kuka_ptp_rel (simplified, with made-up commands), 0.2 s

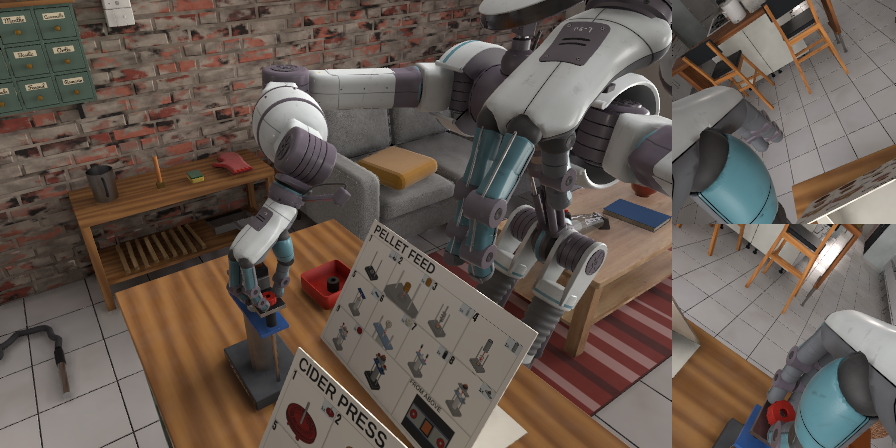R joints 117 21 -91 96 -121 76 -109, 778 107 249, 0 1 -100, 99 15 1, 17, tips 19 35 153, 34 71 155, 9 73 154. L joints 121 67 -53 92 73 -103 28, 678 524 577, 0 0 -100, -98 -19 0, 119, tips 21 14 152, 30 -130 154, 6 -130 154. Torso joints 479. Base. Camera 989 773 793, -40 -76 -51, -87 48 -3

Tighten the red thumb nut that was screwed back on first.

R: PTP_REL {A1 0.38, A2 -2.05, A3 -0.35, A4 -1.03, A5 -0.79, A6 5.92, A7 8.73}
R: GRIP(2.2)
R: SET_thumb({thumb_x 0.8, thumb_y 3.0, thumb_z -1.5})
R: SET_index({index_x -0.3, index_y -1.6, index_z -0.4})
R: SET_middle({middle_x -0.1, middle_y -1.4, middle_z -0.5})
